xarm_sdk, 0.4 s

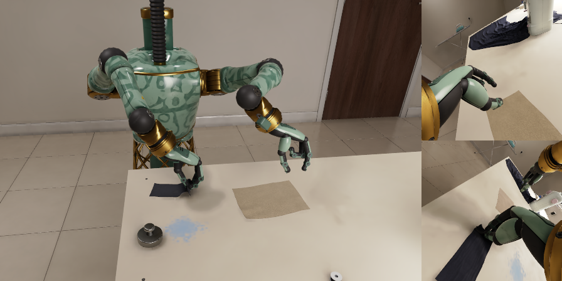R 445 54 22, 2 1 -100, 12 99 2, 0, tips 13 37 103, 17 47 105, 4 46 104. L 497 304 84, 32 8 -94, 11 -99 -5, 15, tips 11 -20 104, 18 -59 105, 5 -37 58. Camera 1127 -3 505, -87 14 -47, 15 99 2
right.set_servo_cartesian([445.0, 54.4, 21.6, 179.0, 1.1, 172.9])
right.set_gripper_position(0)
right.move_thumb(12.5, 36.5, 102.5)
right.move_index(17.1, 47.4, 104.6)
right.move_middle(3.8, 45.6, 103.8)
left.set_servo_cartesian([496.7, 303.8, 84.0, -177.2, -19.0, 5.4])
left.set_gripper_position(160)
left.move_thumb(11.3, -20.1, 104.1)
left.move_index(17.9, -58.9, 105.1)
left.move_middle(5.2, -36.8, 57.5)

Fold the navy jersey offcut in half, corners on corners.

right.set_servo_cartesian([445.4, 54.6, 24.0, 179.0, 1.1, 172.9])
right.move_thumb(14.6, 51.1, 96.2)
right.move_index(16.8, 34.7, 99.5)
right.move_middle(3.9, 41.2, 101.8)
left.set_servo_cartesian([496.6, 304.0, 83.8, -177.3, -19.0, 5.4])
left.move_thumb(11.2, -20.2, 104.1)
left.move_index(17.9, -59.0, 105.0)
left.move_middle(5.2, -36.8, 57.4)
